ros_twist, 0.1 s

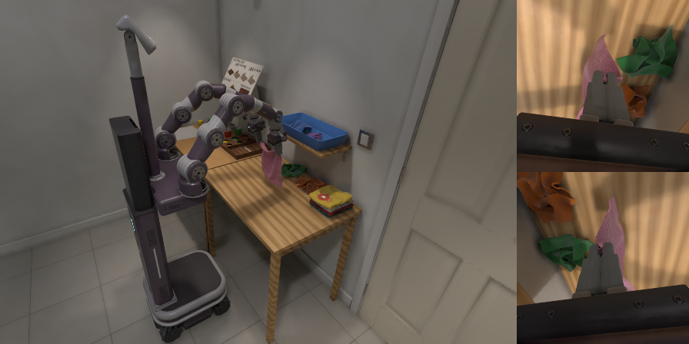R 574 -125 264, 21 3 -98, -98 0 -21, 4. L 572 70 259, 20 -3 -98, 98 -1 20, 3. Base. Camera -288 -1237 951, 48 72 -50, 84 -54 2

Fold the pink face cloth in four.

right_twist: {linear: {x: 0.000, y: 0.000, z: 0.000}, angular: {x: 0.00, y: 0.00, z: 0.00}}
right_gripper: {position: 0.002}
left_twist: {linear: {x: 0.000, y: 0.000, z: 0.000}, angular: {x: 0.00, y: 0.00, z: 0.00}}
left_gripper: {position: 0.000}
cmd_vel: {linear: {x: 0.000, y: 0.000}, angular: {z: 0.00}}
